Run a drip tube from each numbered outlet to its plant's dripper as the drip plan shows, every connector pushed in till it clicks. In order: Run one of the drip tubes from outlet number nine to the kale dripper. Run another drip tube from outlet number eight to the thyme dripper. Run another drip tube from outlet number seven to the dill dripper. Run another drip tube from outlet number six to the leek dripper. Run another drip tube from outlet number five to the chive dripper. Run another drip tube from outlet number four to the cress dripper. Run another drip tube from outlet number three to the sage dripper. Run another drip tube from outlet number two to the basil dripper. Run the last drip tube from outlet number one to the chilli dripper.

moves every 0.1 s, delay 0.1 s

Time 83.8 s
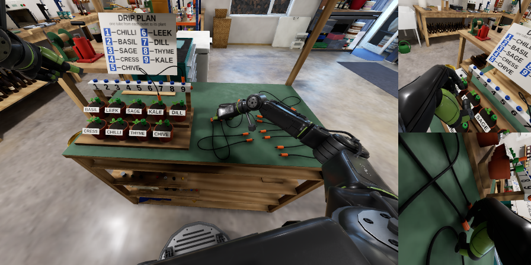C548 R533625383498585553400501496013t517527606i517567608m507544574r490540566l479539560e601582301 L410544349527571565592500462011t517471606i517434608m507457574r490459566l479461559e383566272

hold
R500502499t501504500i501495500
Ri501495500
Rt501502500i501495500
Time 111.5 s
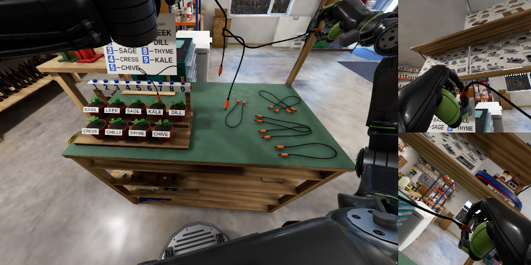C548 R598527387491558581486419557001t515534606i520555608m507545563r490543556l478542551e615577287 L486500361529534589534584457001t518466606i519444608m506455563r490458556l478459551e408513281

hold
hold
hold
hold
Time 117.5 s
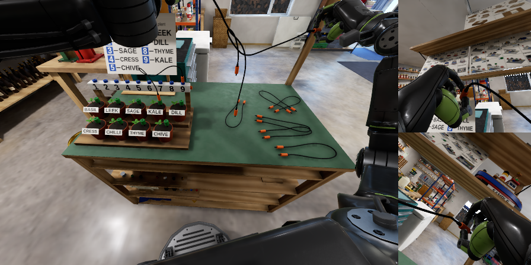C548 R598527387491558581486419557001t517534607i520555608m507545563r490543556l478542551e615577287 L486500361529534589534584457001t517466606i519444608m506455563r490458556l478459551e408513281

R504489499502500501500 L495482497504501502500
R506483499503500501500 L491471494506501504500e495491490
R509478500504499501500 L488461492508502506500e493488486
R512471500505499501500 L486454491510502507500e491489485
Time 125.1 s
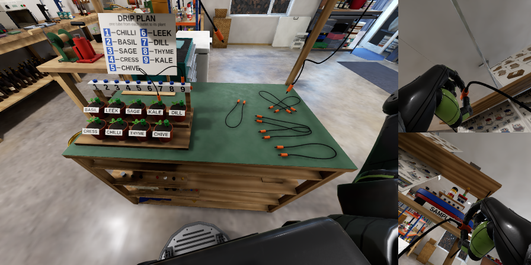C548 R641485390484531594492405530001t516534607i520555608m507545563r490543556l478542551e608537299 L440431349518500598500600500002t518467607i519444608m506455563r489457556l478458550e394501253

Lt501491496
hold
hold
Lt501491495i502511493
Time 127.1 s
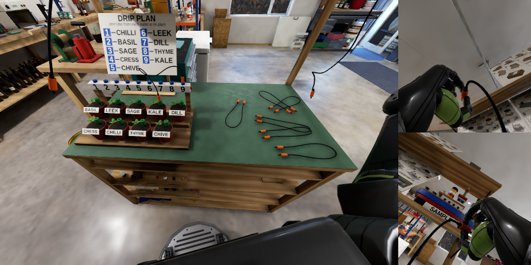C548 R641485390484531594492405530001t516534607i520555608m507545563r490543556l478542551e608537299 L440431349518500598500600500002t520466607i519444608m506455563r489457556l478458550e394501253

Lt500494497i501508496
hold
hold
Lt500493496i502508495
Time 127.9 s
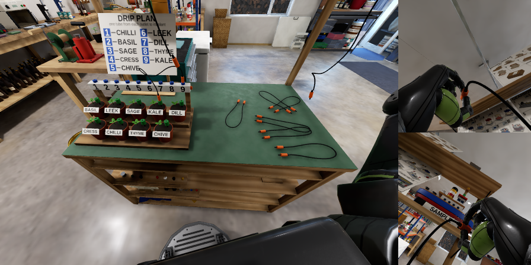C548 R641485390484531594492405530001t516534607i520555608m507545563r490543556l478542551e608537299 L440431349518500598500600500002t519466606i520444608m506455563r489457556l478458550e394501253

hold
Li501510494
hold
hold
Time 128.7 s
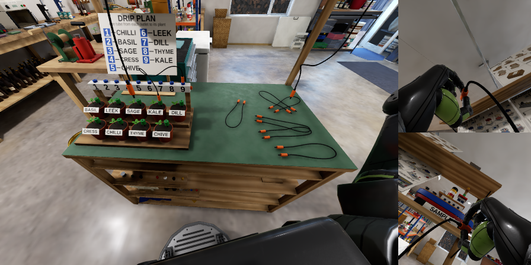C548 R641485390484531594492405530001t516534607i520555608m507545563r490543556l478542551e608537299 L440431349518500598500600500002t519466606i519444608m506455563r489457556l478458550e394501253

Lt500490495
Li502511493
Lt501490495
Li500512493
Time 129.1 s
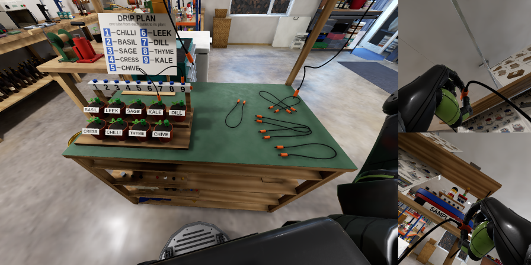C548 R641485390484531594492405530001t516534607i520555608m507545563r490543556l478542551e608537299 L440431349518500598500600500002t518466606i521444608m506455563r489457556l478458550e394501253

Li497510494
Lt503495498i496507496
Lt502496498i497506496
Lt502496498i499506496
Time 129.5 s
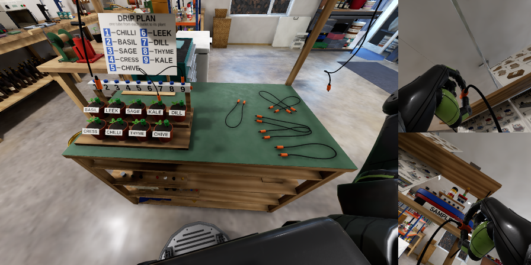C548 R641485390484531594492405530001t516534607i520555608m507545563r490543556l478542551e608537299 L440431349518500598500600500001t517466606i520444608m506455563r489457556l478458550e394501253

hold
hold
hold
hold
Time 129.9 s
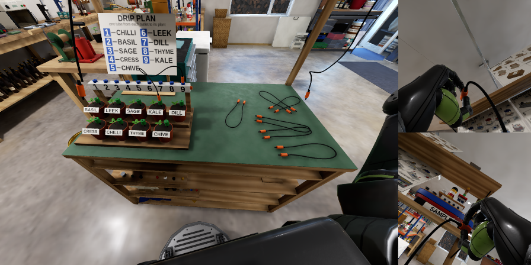C548 R641485390484531594492405530001t516534607i520555608m507545563r490543556l478542551e608537299 L440431349518500598500600500002t519466607i518444608m506455563r489457556l478458550e394501253

hold
hold
hold
hold
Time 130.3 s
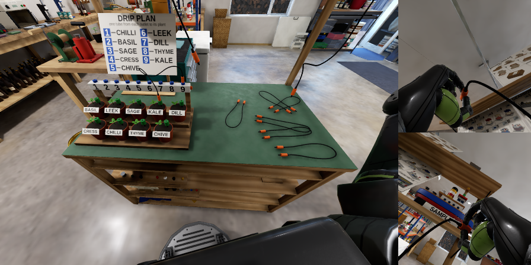C548 R641485390484531594492405530001t516534607i520555608m507545563r490543556l478542551e608537299 L440431349518500598500600500002t519466607i518444608m506455563r489457556l478458550e394501253

hold
hold
Rt503511496i502486489
Lt500495497i501507496
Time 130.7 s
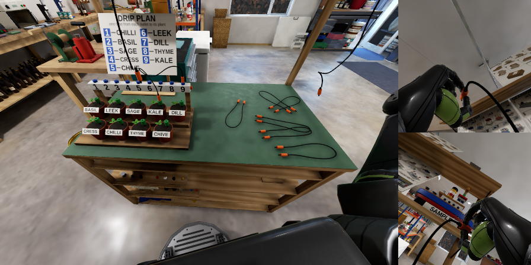C548 R641485390484531594492405530001t516534607i520555608m507545563r490543556l478542551e608537299 L440431349518500598500600500002t519466607i518444608m506455563r489457556l478458550e394501253

hold
hold
hold
hold
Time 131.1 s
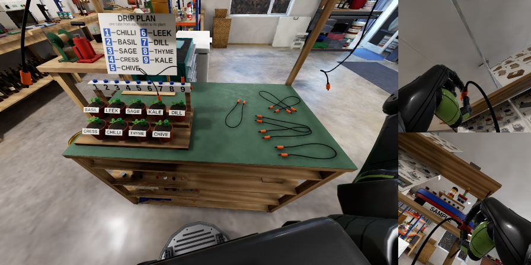C548 R641485390484531594492405530002t517533607i519555608m507545563r490543556l478542551e608537299 L440431349518500598500600500002t518466606i518444608m506455563r489457556l478458550e394501253

hold
hold
hold
hold
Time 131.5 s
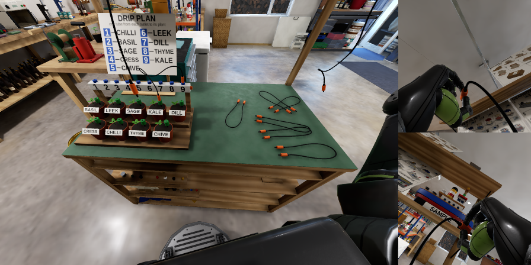C548 R641485390484531594492405530002t517533607i519555608m507545563r490543556l478542551e608537299 L440431349518500598500600500002t518466606i518444608m506455563r489457556l478458550e394501253

hold
hold
hold
hold
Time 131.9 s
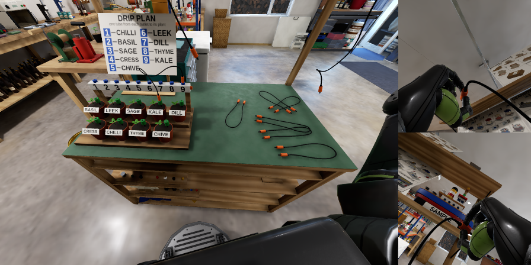C548 R641485390484531594492405530002t517533607i519555608m507545563r490543556l478542551e608537299 L440431349518500598500600500002t518466606i518444608m506455563r489457556l478458550e394501253

hold
Rt500511496
hold
hold
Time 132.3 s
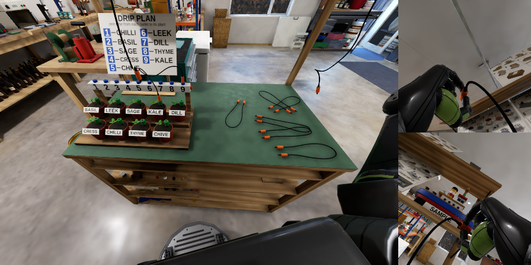C548 R641485390484531594492405530002t516533607i519555608m507545563r490543556l478542551e608537299 L440431349518500598500600500002t518466606i518444608m506455563r489457556l478458550e394501253

hold
hold
hold
hold
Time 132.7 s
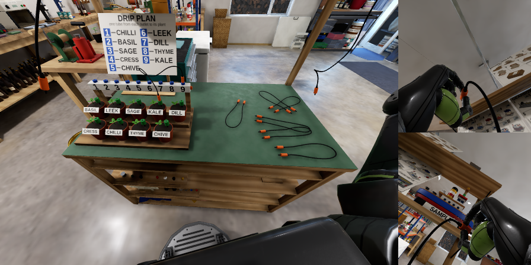C548 R641485390484531594492405530002t515533607i519555608m507545563r490543556l478542551e608537299 L440431349518500598500600500002t518466606i518444608m506455563r489457556l478458550e394501253

hold
hold
hold
hold
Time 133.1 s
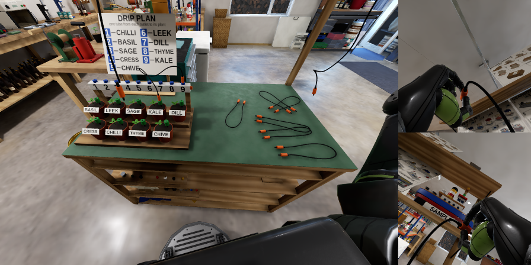C548 R641485390484531594492405530002t515533607i519555608m507545563r490543556l478542551e608537299 L440431349518500598500600500002t518466606i518444608m506455563r489457556l478458550e394501253

hold
hold
hold
hold
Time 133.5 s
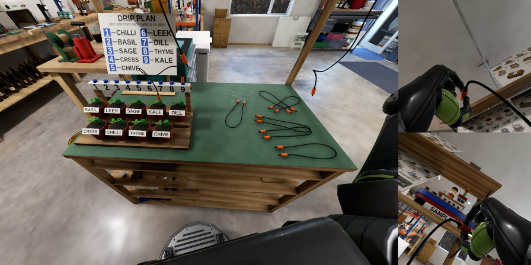C548 R641485390484531594492405530002t515533607i519555608m507545563r490543556l478542551e608537299 L440431349518500598500600500002t518466606i518444608m506455563r489457556l478458550e394501253

hold
hold
hold
hold
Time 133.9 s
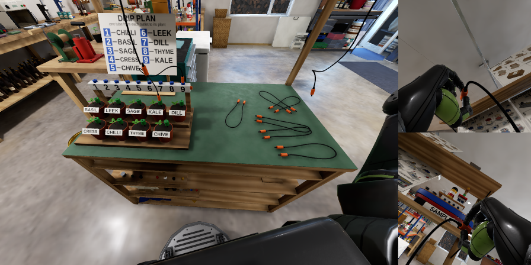C548 R641485390484531594492405530002t515533607i519555608m507545563r490543556l478542551e608537299 L440431349518500598500600500002t518466606i518444608m506455563r489457556l478458550e394501253

hold
Lt500495498i502508496
hold
hold
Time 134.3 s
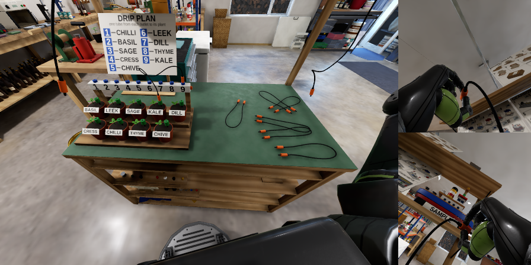C548 R641485390484531594492405530002t515533607i519555608m507545563r490543556l478542551e608537299 L440431349518500598500600500002t518466606i519444608m506455563r489457556l478458550e394501253

hold
hold
hold
hold
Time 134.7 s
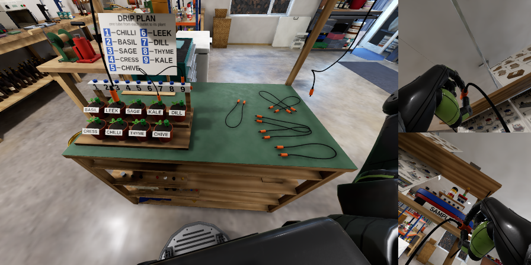C548 R641485390484531594492405530002t515533607i519555608m507545563r490543556l478542551e608537299 L440431349518500598500600500002t518466607i520444608m506455563r489457556l478458550e394501253

hold
hold
hold
hold
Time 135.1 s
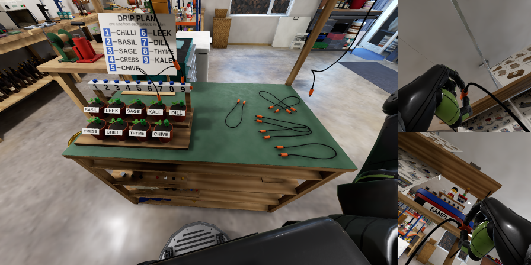C548 R641485390484531594492405530002t515533607i519555608m507545563r490543556l478542551e608537299 L440431349518500598500600500002t518466607i520444608m506455563r489457556l478458550e394501253

hold
hold
hold
hold
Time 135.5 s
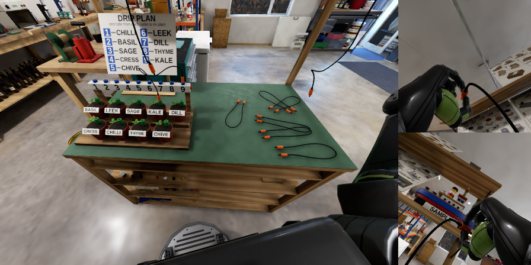C548 R641485390484531594492405530002t515533607i519555608m507545563r490543556l478542551e608537299 L440431349518500598500600500002t518466607i520444608m506455563r489457556l478458550e394501253

hold
hold
Li500507496
Lt501496498
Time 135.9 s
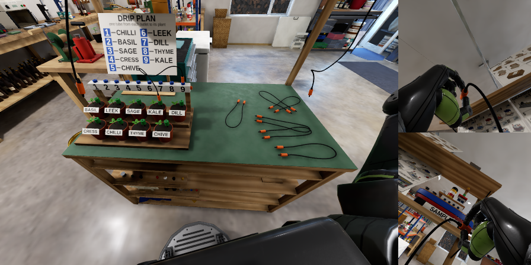C548 R641485390484531594492405530002t515533607i519555608m507545563r490543556l478542551e608537299 L440431349518500598500600500002t518466607i520444608m506455563r489457556l478458550e394501253

hold
hold
hold
hold
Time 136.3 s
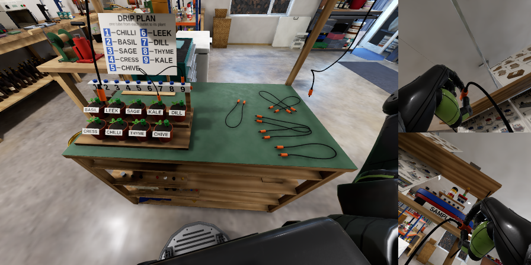C548 R641485390484531594492405530002t515533607i519555608m507545563r490543556l478542551e608537299 L440431349518500598500600500002t518467607i519444608m506455563r489457556l478458550e394501253

hold
hold
hold
hold
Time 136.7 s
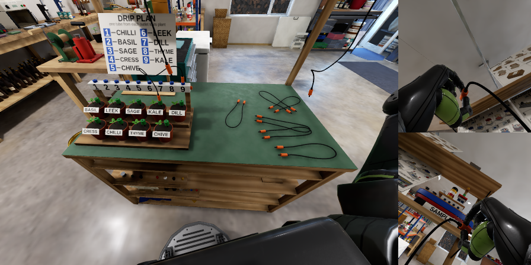C548 R641485390484531594492405530002t515533607i519555608m507545563r490543556l478542551e608537299 L440431349518500598500600500002t518467607i519444608m506455563r489457556l478458550e394501253

hold
hold
hold
hold
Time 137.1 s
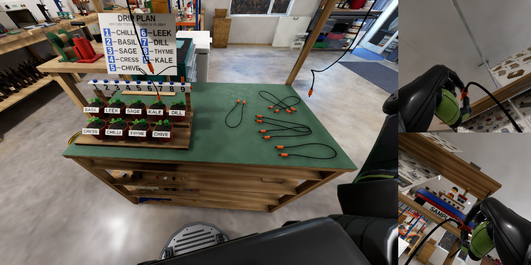C548 R641485390484531594492405530002t515533607i519555608m507545563r490543556l478542551e608537299 L440431349518500598500600500002t518467607i519444608m506455563r489457556l478458550e394501253

hold
Rt501512495
hold
hold
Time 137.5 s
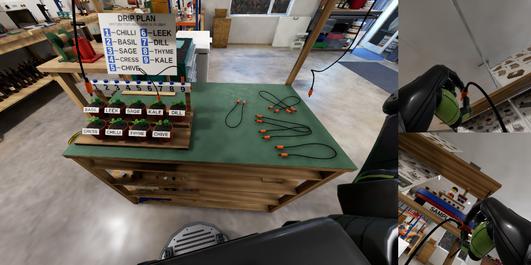C548 R641485390484531594492405530002t515533607i519555608m507545563r490543556l478542551e608537299 L440431349518500598500600500002t518467607i519444608m506455563r489457556l478458550e394501253

hold
hold
hold
hold
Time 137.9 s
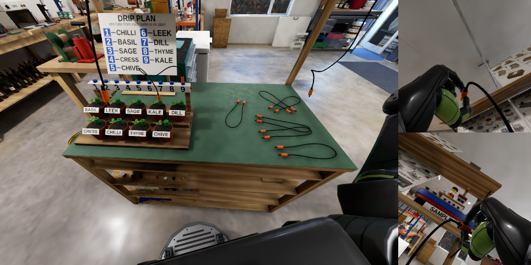C548 R641485390484531594492405530002t515534607i519555608m507545563r490543556l478542551e608537299 L440431349518500598500600500002t518467607i519444608m506455563r489457556l478458550e394501253

hold
hold
hold
hold
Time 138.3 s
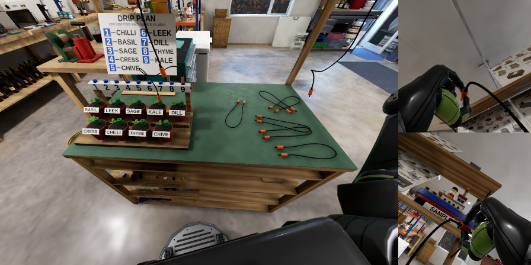C548 R641485390484531594492405530002t515534607i519555608m507545563r490543556l478542551e608537299 L440431349518500598500600500002t518467607i519444608m506455563r489457556l478458550e394501253

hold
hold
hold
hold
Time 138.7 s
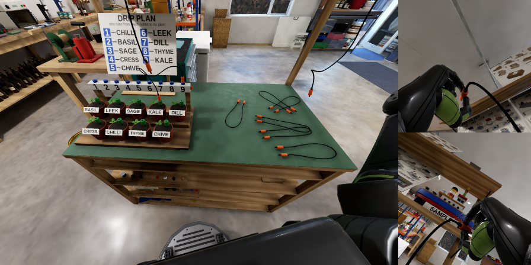C548 R641485390484531594492405530002t515534607i519555608m507545563r490543556l478542551e608537299 L440431349518500598500600500002t518467607i519444608m506455563r489457556l478458550e394501253

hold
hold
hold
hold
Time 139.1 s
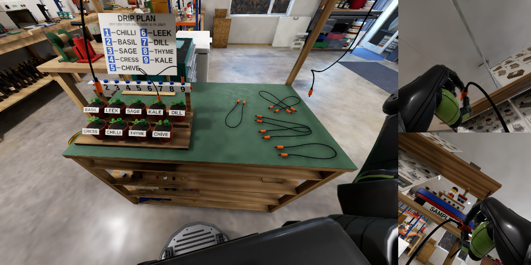C548 R641485390484531594492405530002t515534607i519555608m507545563r490543556l478542551e608537299 L440431349518500598500600500002t518467607i519444608m506455563r489457556l478458550e394501253

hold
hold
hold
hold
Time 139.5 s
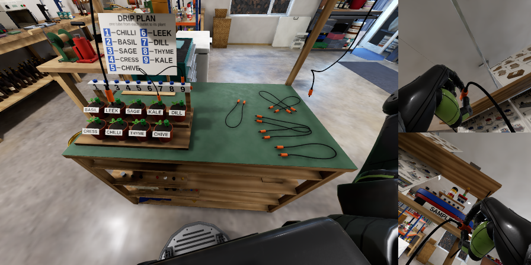C548 R641485390484531594492405530002t515534607i519555608m507545563r490543556l478542551e608537299 L440431349518500598500600500002t518467607i519444608m506455563r489457556l478458550e394501253

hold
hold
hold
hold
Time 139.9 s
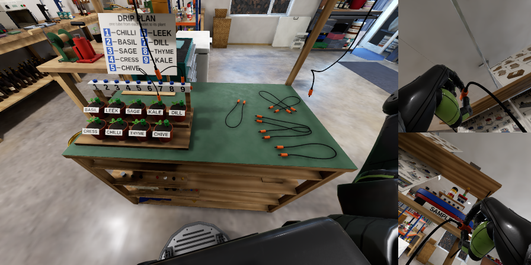C548 R641485390484531594492405530002t515534607i519555608m507545563r490543556l478542551e608537299 L440431349518500598500600500002t518467607i519444608m506455563r489457556l478458550e394501253

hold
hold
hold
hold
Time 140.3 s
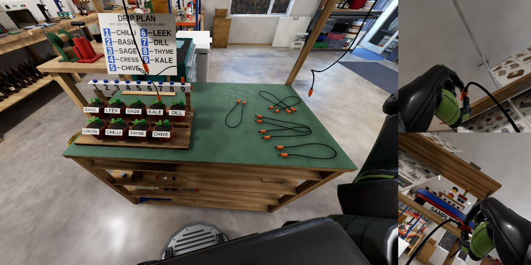C548 R641485390484531594492405530002t515534607i519555608m507545563r490543556l478542551e608537299 L440431349518500598500600500002t518467607i519444608m506455563r489457556l478458550e394501253

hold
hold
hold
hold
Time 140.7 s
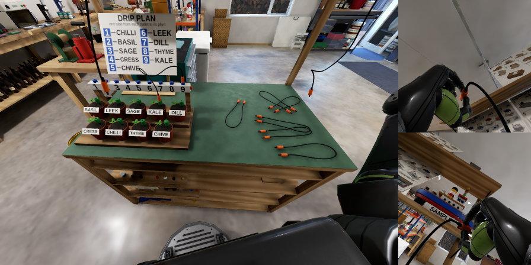C548 R641485390484531594492405530002t515534607i519555608m507545563r490543556l478542551e608537299 L440431349518500598500600500002t518467607i519444608m506455563r489457556l478458550e394501253

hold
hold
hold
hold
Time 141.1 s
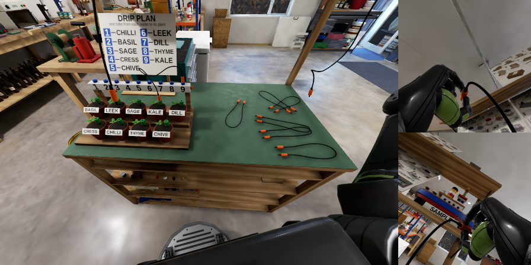C548 R641485390484531594492405530002t515534607i519555608m507545563r490543556l478542551e608537299 L440431349518500598500600500002t518467607i519444608m506455563r489457556l478458550e394501253

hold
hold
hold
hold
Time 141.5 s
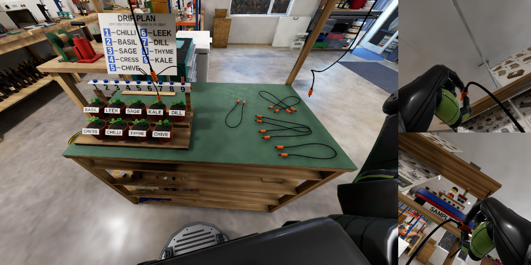C548 R641485390484531594492405530002t515534607i519555608m507545563r490543556l478542551e608537299 L440431349518500598500600500002t518467607i519444608m506455563r489457556l478458550e394501253

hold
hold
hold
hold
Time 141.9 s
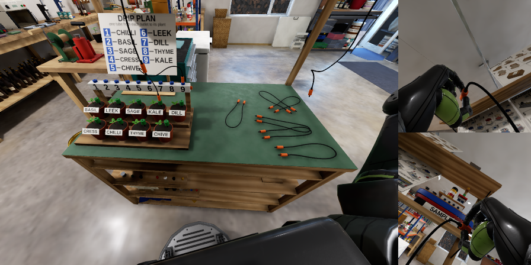C548 R641485390484531594492405530002t515534607i519555608m507545563r490543556l478542551e608537299 L440431349518500598500600500002t518467607i519444608m506455563r489457556l478458550e394501253

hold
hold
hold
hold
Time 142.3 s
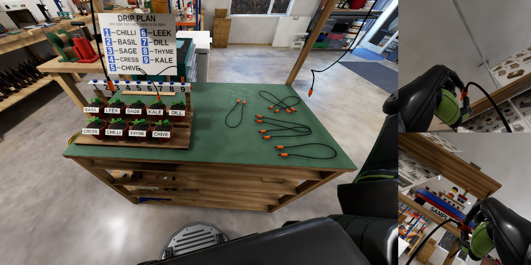C548 R641485390484531594492405530002t515534607i519555608m507545563r490543556l478542551e608537299 L440431349518500598500600500002t518467607i519444608m506455563r489457556l478458550e394501253

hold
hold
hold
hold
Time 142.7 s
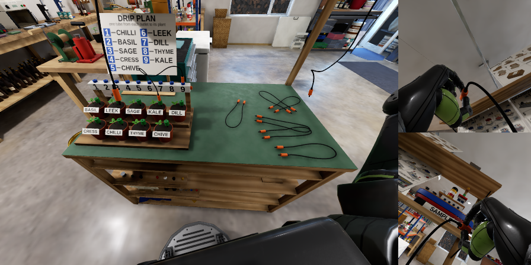C548 R641485390484531594492405530002t515534607i519555608m507545563r490543556l478542551e608537299 L440431349518500598500600500002t518467607i519444608m506455563r489457556l478458550e394501253

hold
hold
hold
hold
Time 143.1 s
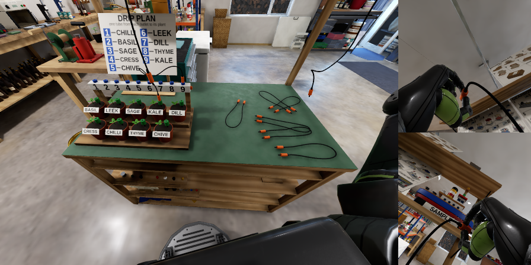C548 R641485390484531594492405530002t515534607i519555608m507545563r490543556l478542551e608537299 L440431349518500598500600500002t518467607i519444608m506455563r489457556l478458550e394501253

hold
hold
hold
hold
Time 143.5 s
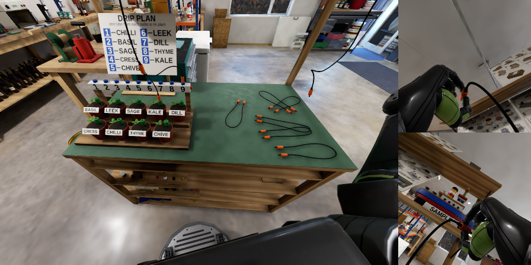C548 R641485390484531594492405530002t515534607i519555608m507545563r490543556l478542551e608537299 L440431349518500598500600500002t518467607i519444608m506455563r489457556l478458550e394501253

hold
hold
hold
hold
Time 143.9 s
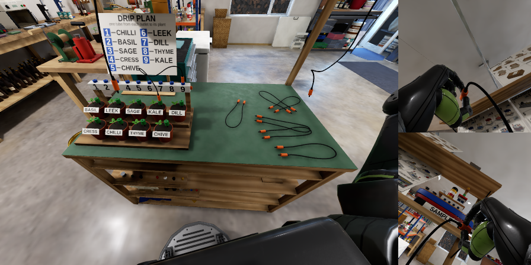C548 R641485390484531594492405530002t515534607i519555608m507545563r490543556l478542551e608537299 L440431349518500598500600500002t518467607i519444608m506455563r489457556l478458550e394501253

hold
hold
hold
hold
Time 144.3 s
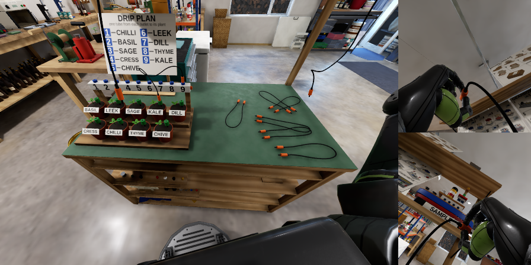C548 R641485390484531594492405530002t515534607i519555608m507545563r490543556l478542551e608537299 L440431349518500598500600500002t518467607i519444608m506455563r489457556l478458550e394501253

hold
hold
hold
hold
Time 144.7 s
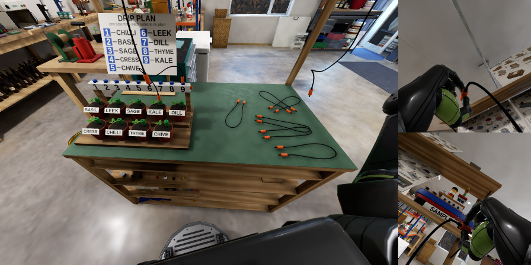C548 R641485390484531594492405530002t515534607i519555608m507545563r490543556l478542551e608537299 L440431349518500598500600500002t518467607i519444608m506455563r489457556l478458550e394501253

Lt499496497
hold
hold
hold
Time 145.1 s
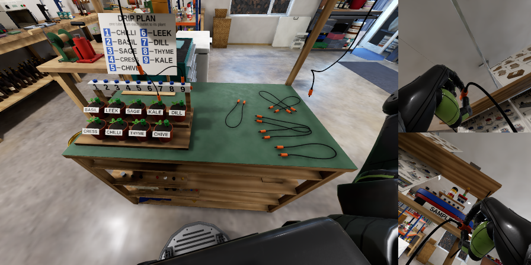C548 R641485390484531594492405530002t515534607i519555608m507545563r490543556l478542551e608537299 L440431349518500598500600500002t517466606i519444608m506455563r489457556l478458550e394501253

hold
hold
hold
hold
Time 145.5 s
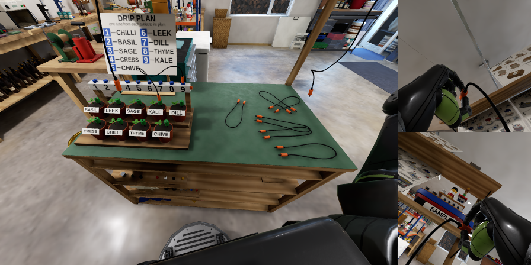C548 R641485390484531594492405530002t515534607i519555608m507545563r490543556l478542551e608537299 L440431349518500598500600500002t517466606i519444608m506455563r489457556l478458550e394501253

hold
hold
hold
hold
